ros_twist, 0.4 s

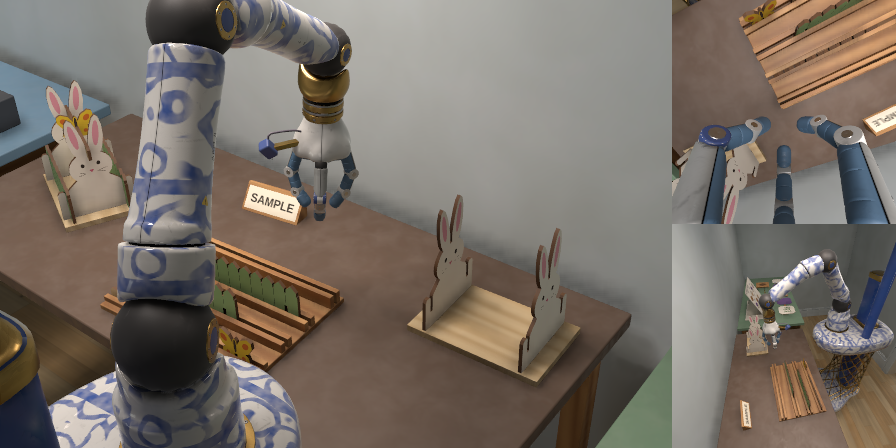R 518 128 1012, -6 5 -100, 83 55 -2, 35, tips 0 -26 147, 22 13 147, -22 13 146. Base. Camera -432 -584 1765, 67 49 -56, 56 -83 -4

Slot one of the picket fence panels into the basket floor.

twist: {linear: {x: -0.071, y: 0.126, z: -0.048}, angular: {x: 0.04, y: 0.01, z: -0.69}}
gripper: {position: 0.035}
thumb: {thumb_x: 0.000, thumb_y: 0.000, thumb_z: 0.000}
index: {index_x: 0.000, index_y: 0.000, index_z: 0.000}
middle: {middle_x: 0.000, middle_y: 0.000, middle_z: 0.000}
cmd_vel: {linear: {x: 0.000, y: 0.000}, angular: {z: 0.000}}
